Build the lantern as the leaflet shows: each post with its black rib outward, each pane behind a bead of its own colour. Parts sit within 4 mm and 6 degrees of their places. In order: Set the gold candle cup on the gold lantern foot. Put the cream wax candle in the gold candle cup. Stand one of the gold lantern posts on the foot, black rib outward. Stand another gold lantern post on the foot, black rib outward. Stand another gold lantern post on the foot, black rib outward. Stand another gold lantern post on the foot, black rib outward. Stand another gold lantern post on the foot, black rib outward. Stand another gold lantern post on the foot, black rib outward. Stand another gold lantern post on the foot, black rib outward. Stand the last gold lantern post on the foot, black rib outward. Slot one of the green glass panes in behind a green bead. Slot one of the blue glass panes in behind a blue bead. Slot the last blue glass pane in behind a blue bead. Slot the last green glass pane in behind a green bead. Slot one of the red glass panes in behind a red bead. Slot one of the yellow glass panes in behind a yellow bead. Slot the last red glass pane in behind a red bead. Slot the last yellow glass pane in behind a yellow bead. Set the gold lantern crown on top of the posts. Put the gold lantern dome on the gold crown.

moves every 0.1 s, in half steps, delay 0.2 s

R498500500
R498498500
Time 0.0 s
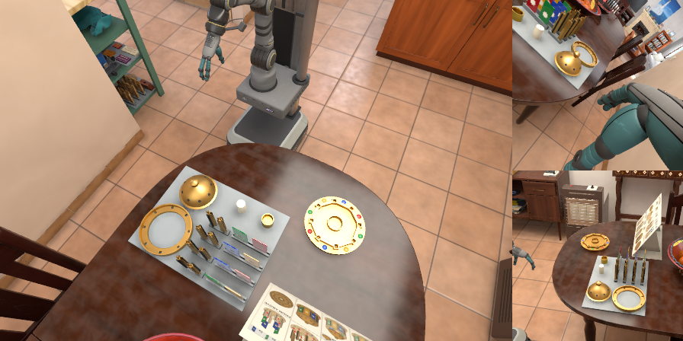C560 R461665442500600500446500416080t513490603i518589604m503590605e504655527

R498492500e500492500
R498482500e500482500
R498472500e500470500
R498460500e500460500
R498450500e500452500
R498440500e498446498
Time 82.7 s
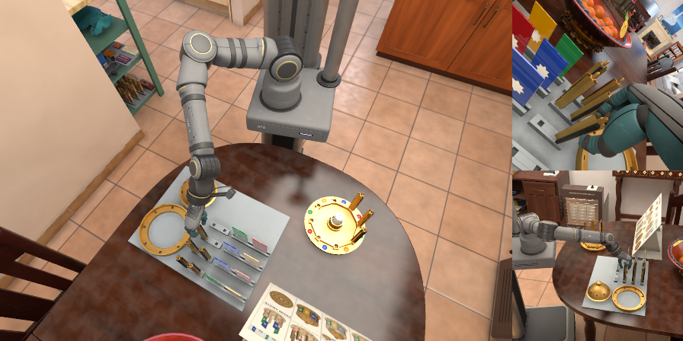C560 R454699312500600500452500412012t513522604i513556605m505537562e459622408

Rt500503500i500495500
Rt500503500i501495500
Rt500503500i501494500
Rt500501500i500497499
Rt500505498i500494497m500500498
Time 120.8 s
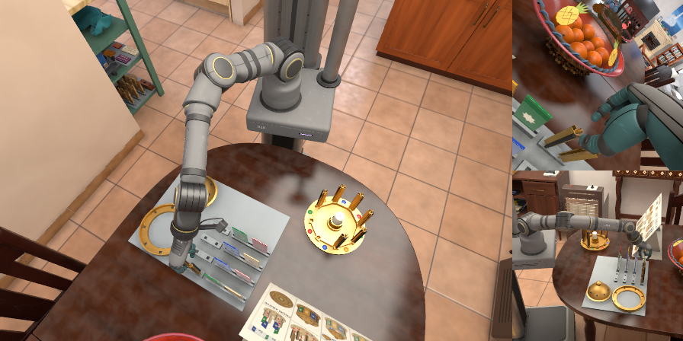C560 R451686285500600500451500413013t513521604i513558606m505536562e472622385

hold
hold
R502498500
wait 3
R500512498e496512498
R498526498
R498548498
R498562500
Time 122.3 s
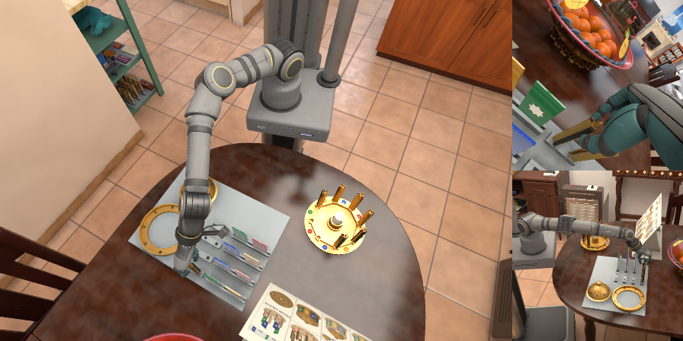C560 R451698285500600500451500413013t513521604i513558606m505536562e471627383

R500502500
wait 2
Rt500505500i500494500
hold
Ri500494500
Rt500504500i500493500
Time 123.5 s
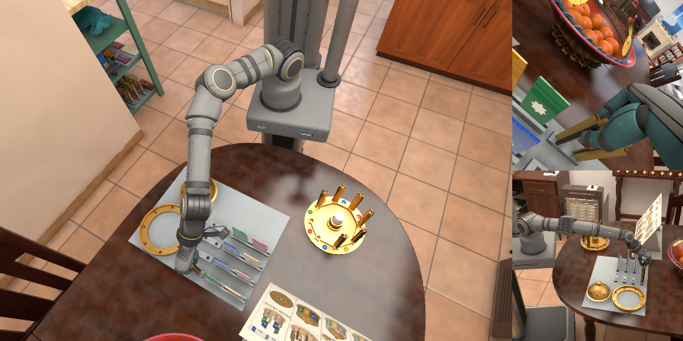C560 R451699285500600500451500413003t513526605i513549606m505536562e471628383

R500478500t501509498i501492498
R500458500m500500497
R500438502
R500414502e499468514
R500390500m500500497e503462516
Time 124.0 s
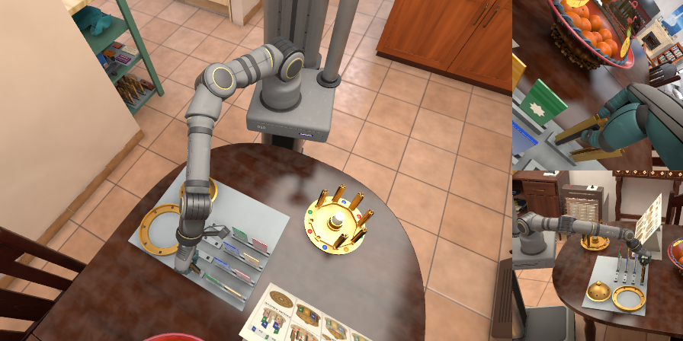C560 R451697285500600500451500413002t513527605i513549606m505536559e472627383

R508372504500496500500e505454520
R523364509500492500500e507446524
R541374518500482500500e504442534
R560398527502470500500m500501498e496450542
R570430534502460500500
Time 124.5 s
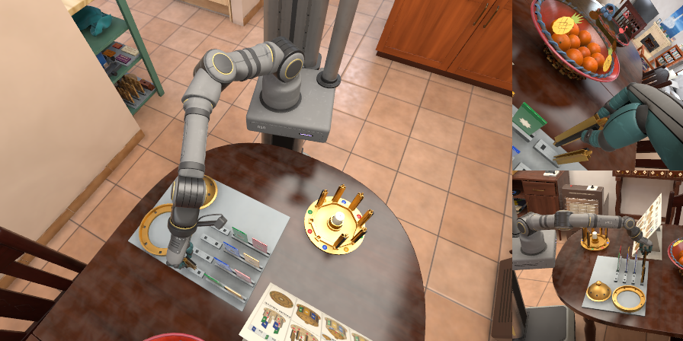C560 R453674285500600499453499412002t513527605i513548606m505537556e472616388

R574458536502454500500
R574476536500450500500
R574490534500448500500
R574498534500448500500
R574506534500448498500
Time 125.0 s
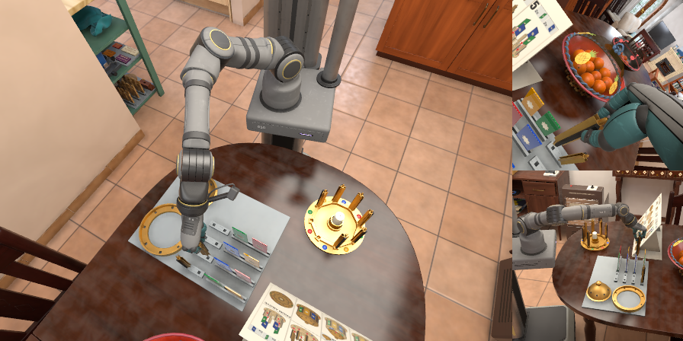C560 R466662291499600500478500402003t513527605i513548606m505538554e470610397

R574510534502448498500
R574512534502448498500
R574514534502448498500e477528515
R572516534500448500500e477530513
R572516534500448500500e478532509
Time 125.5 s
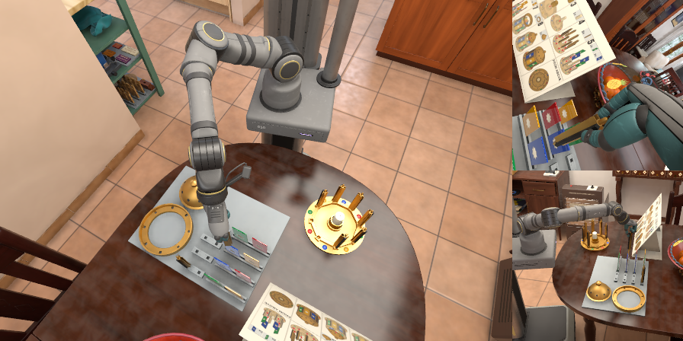C560 R480664298499600500513500401003t513527605i513548606m505538554e466612402

R572516532500450500500e480534505
R572516532500450498500e484534499
R574516532502450498500e488532495
R574516534500448498500e490532493
R572516534500448500500e491532488
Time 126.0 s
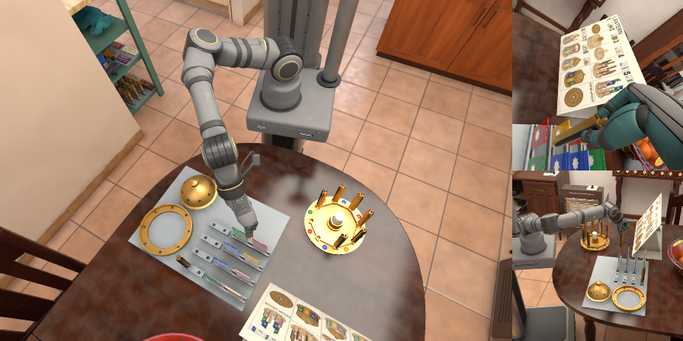C560 R494667304499600500545500411003t513527605i513548606m505538554e462618403

R572514534500448500500
R572516534502448500500
R572516534502448500500
R572516534502448498500
R572516532500450498500
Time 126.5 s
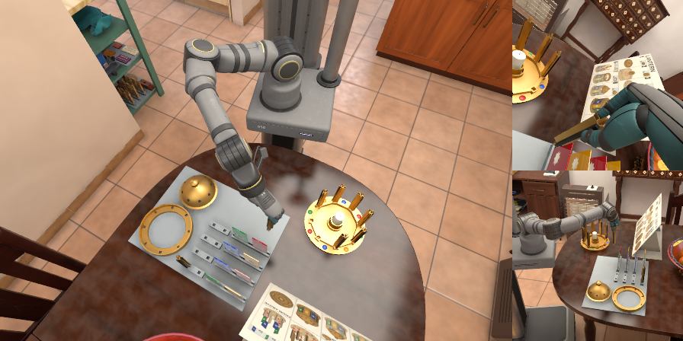C560 R509670311499600500573500432003t513527605i513548606m505538554e461624400

R572514532500450498500
R574516534500450500500
R574516534500448500500e514530463
R576524536500450500500
R582536537500450500500
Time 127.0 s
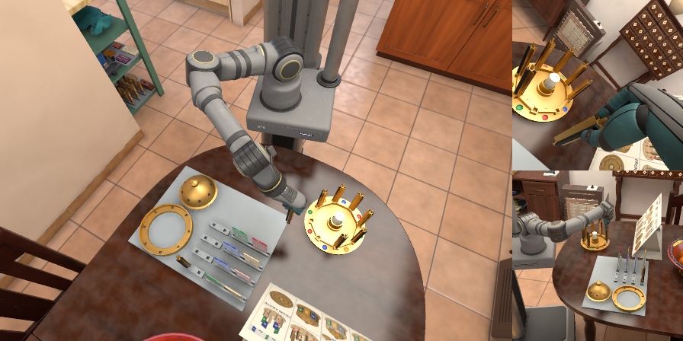C560 R523673317500600500592500460003t513527605i513548606m505538554e463629394

R580554537502460500500
R572574534502472500500
R554582525502484500500
R531580514e505538486
R515560509e502532492
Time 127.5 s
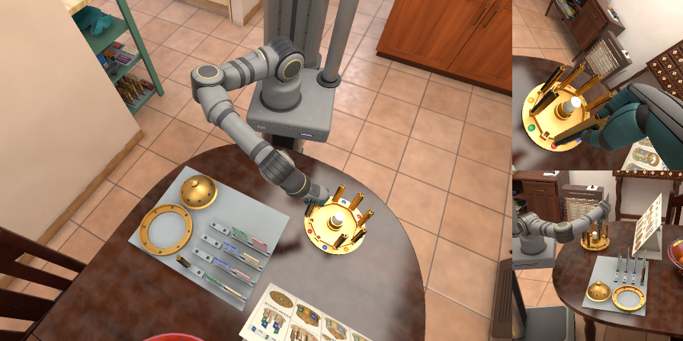C560 R537681323500600500599501486003t513527605i513548606m505538554e466633388

R504536504e498518500
hold
hold
hold
hold
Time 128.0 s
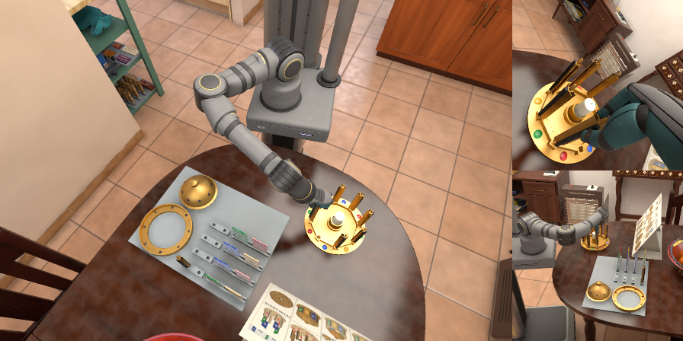C560 R541692325500600501599500489003t513527605i513548606m505538554e466638386

R502502498
R504504498
R506506496
R506504496
R504502498
hold
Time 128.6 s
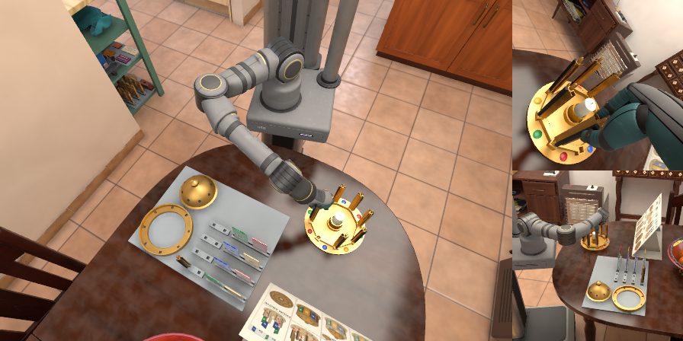C560 R541693325500600501599501489003t513527605i513548606m505538554e467638386

R500500500
hold
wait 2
R500504500
R500508500
R500512500
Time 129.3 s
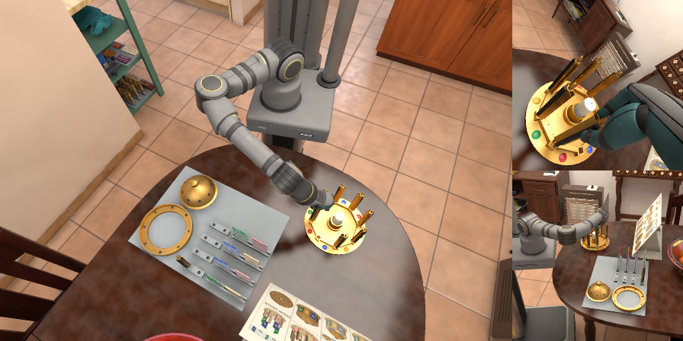C560 R542693325500600501599501489003t513527605i513548606m505538554e467638385

R500516500
R496518500498498500500
R494518498500496500500
R494512498
hold
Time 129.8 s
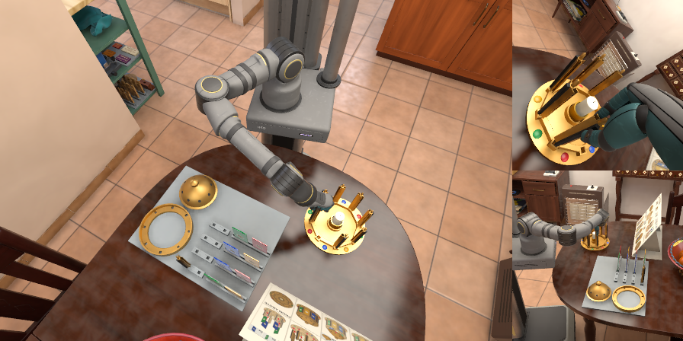C560 R542696325499600500599501489003t513527605i513548606m505538554e467640385

R498502500
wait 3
Rt501506498i501494498
Rt500502499i500498499
Rt500499500i500501500
Rt500499500i500501500
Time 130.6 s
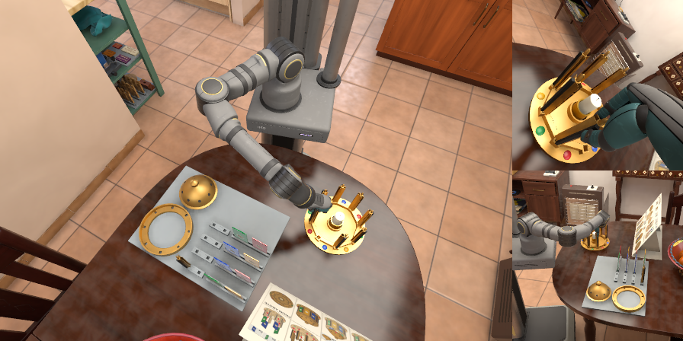C560 R541697324499600501600501491004t513527605i513549606m505538554e467640385

Rt500498500i500502500
Rt500498500i500502500
R500500500t500495500i499507500m500500501
Rt500494500i499508499m500498503
Rt500497500m500499503
Ri500503500m500498504
Rm500500506
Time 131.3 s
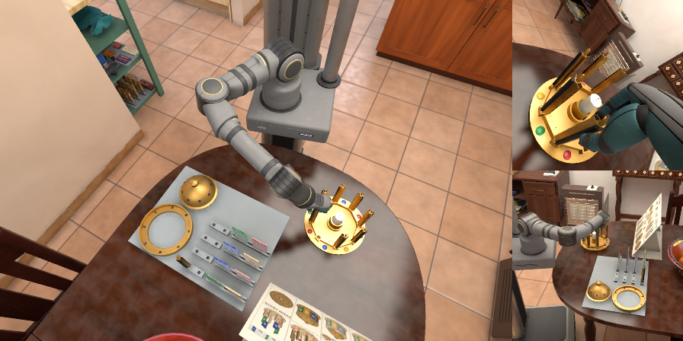C560 R541697324499600500600501491012t513521605i513555606m506537555e467640385

Ri500499500
R498496500
R498476500
R498452500
R500418500e498470506
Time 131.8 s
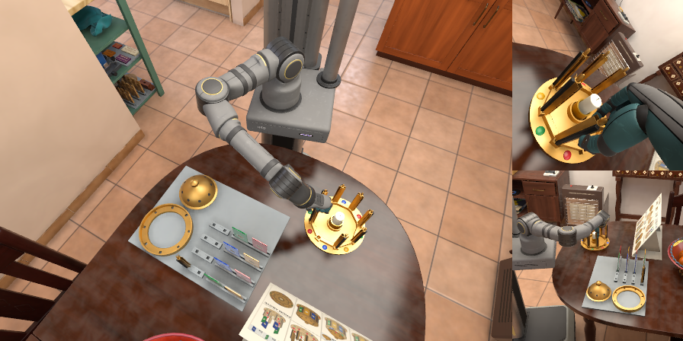C560 R541697324499600501600501491014t513520605i513558606m506536562e467640385

R496396498e498462508
R477388491500510498500e493460516
R453400485500522498500e486458529
R431432478500536498500e476468541
R420464473500544500500e475476546
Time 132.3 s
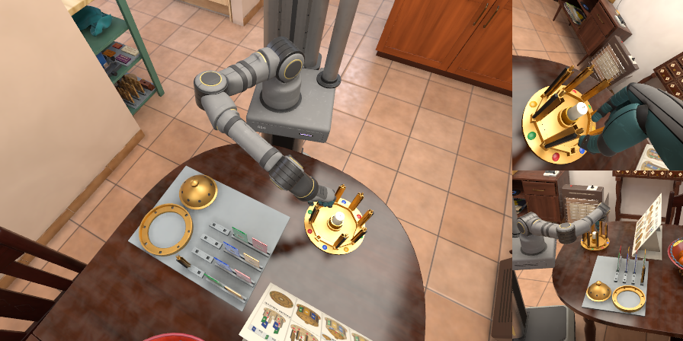C560 R540681324500600500599500488014t513520605i512558605m506536562e466633387

R416488471500548500500
R418500471500550500500
R418506471500552500500
R420508471500552500500
R420508471500552500500
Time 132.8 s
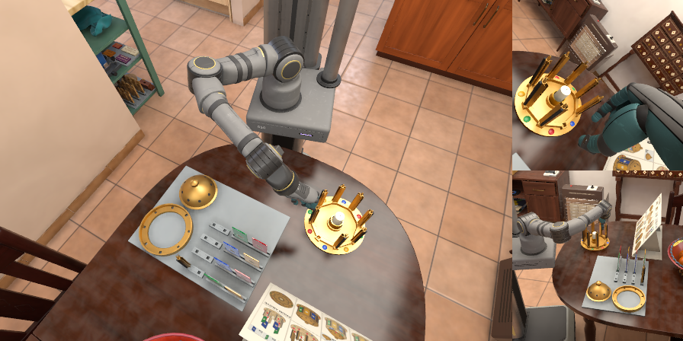C560 R525675319500600500592500460014t513520605i512558605m506536562e462629396

R420508471500552500500
R418508471498552500500e492482531
R418508473498552500500e493482526
R418508473500552500500e495482524
R420508473500550500500
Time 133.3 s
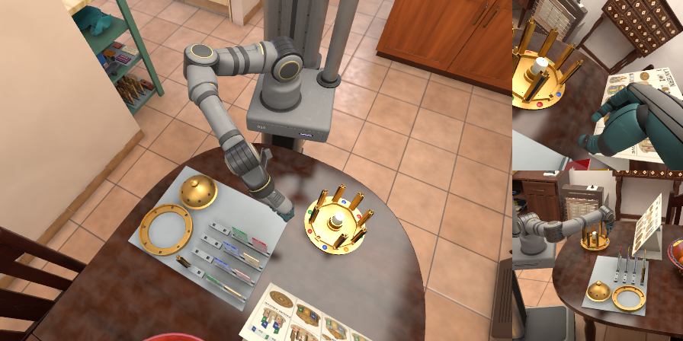C560 R509677313501600500572500431014t513520605i512558605m506536562e460625402

R420508471500550500500
R420506471500552500500
R420506471500552502500
R420508473500552502500
R420508473498552502500
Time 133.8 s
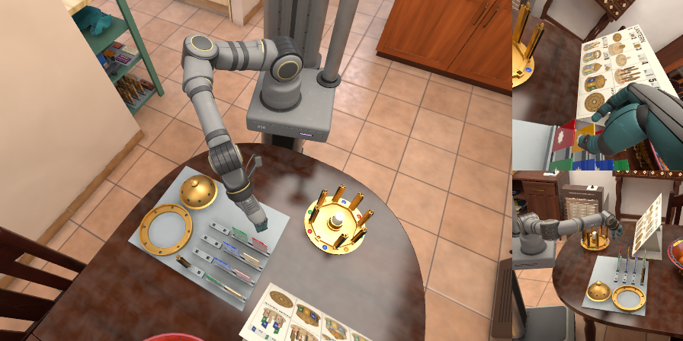C560 R495678308501600500548500412014t513520605i512558605m506536562e460622405

R420508473498552500500e514478493
R420506471498552500500e513482489
R420506471500552500500
R420506471500552500500
R420508471500552502500
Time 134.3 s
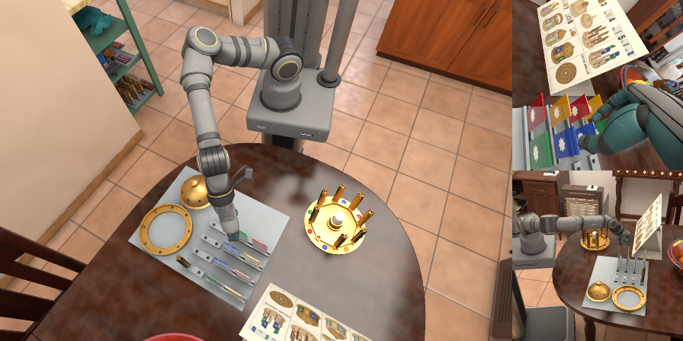C560 R478680302501600500512500401014t513520605i512558605m506536562e463616403

R420508471500550502500
R420506471498550502500
R418506471498552500500
R414506469498550500500
R406508465500546500500e510530457
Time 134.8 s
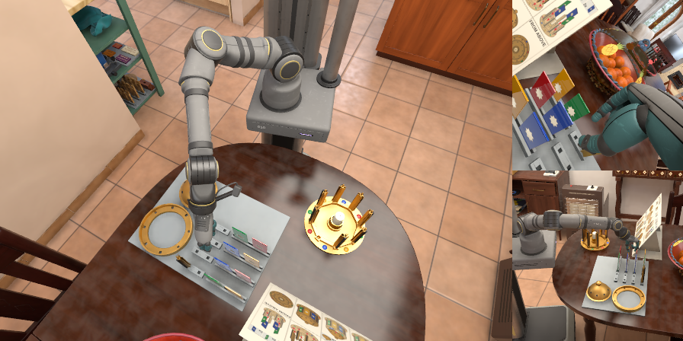C560 R465682297501600500481500402014t513520605i512558605m506536562e466614399

R402510464500538502500e505546456
R412518469
R433524478500514502500
R459520486
hold
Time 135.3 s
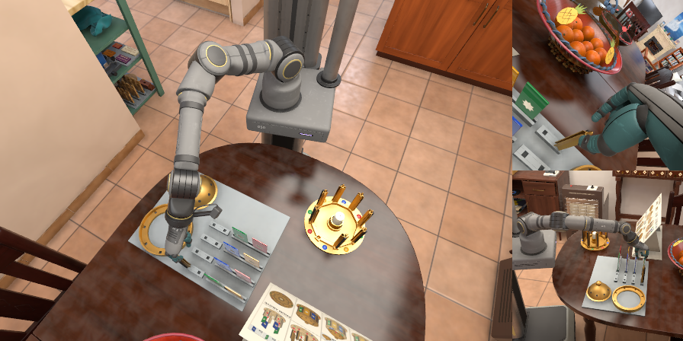C560 R446684290501600500453500412014t513520605i512558605m506536562e468621390

hold
hold
hold
R498512502
R496524502
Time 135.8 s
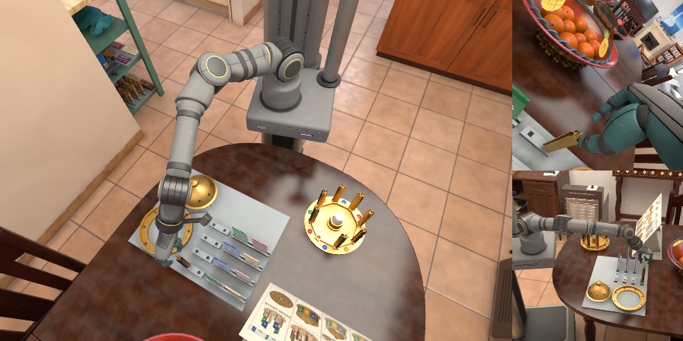C560 R442686289500600499452500413014t513520605i512558605m506536562e468624389

R496546502
R498560502
R500566500
R500560502
R500540500
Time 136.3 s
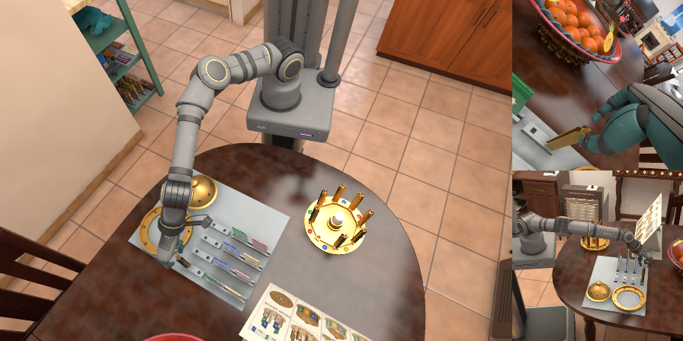C560 R441693289500600500452500413014t513520605i512558605m506536562e468626388

hold
hold
hold
hold
hold
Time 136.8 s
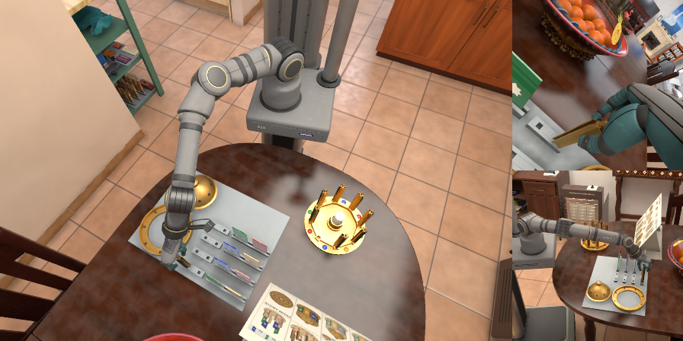C560 R441699289500600499452500412014t513520605i512558605m506536562e468629387

hold
Rt500506500i500494500
hold
Rt500506500i501494500
R500500500t500506500i501494500
Rt500505500i501494500
Rt500502499i500498499
Rt501505498i501494498m500500499
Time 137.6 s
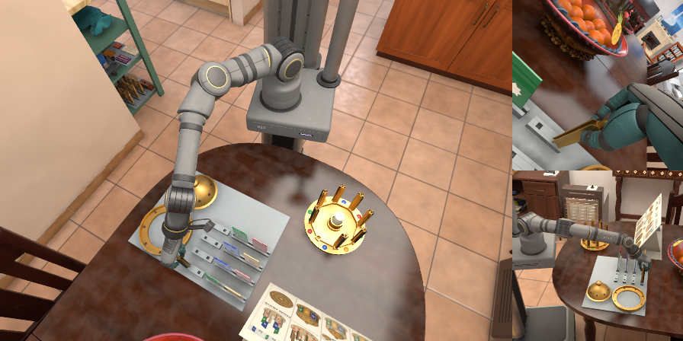C560 R441699289500600499452500412004t513527605i513551606m506536562e468629387

Rt501508497i501493497m500500497
R500492500
R500478500i501493498m500500497
R500456500m500500497
R500434500t500507498
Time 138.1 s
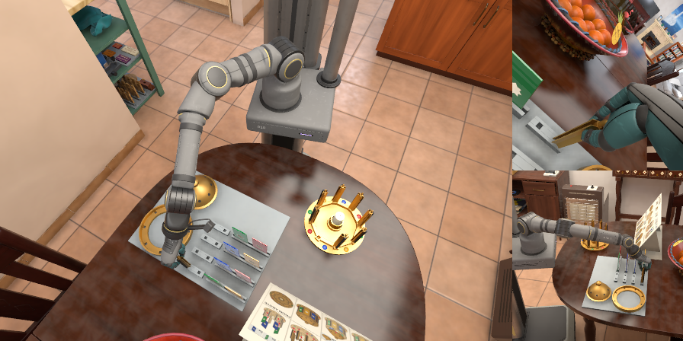C560 R441699289500600500452500412002t513528604i513550605m506536560e468628387

R504408500e503464514
R508386502m500500497e505456516
R524372505502502500500e511444519
R549370511502504500500e517430523
R583388517502506500500
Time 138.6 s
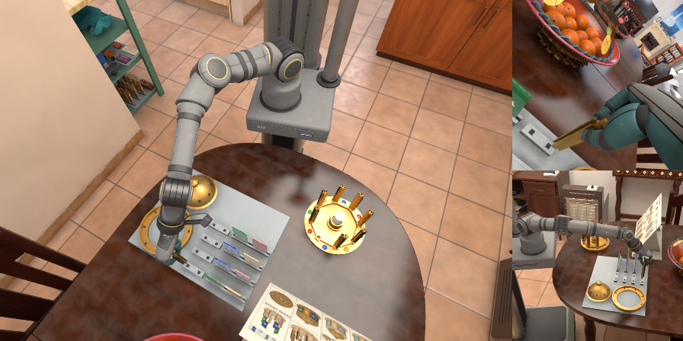C560 R442684289500600499451499413002t512528604i513550606m506536556e469621389

R612414524500510500500
R632446527500514500500
R644472530500518500500
R648492532502518500500e556436507
R650504531502518500500e556448501
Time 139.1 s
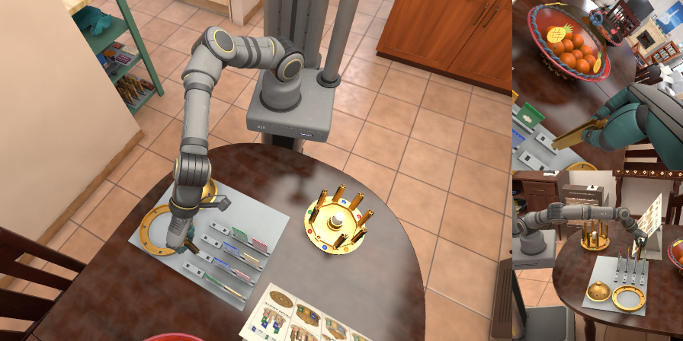C560 R460666293500600499447499415002t512528604i513550606m506536555e476605394

R650512531502518500500e556458493
R650514531500518500500e559464487
R650514531500520500500e559472483
R650514531500520500500e559480477
R650514531500518500500e558490471
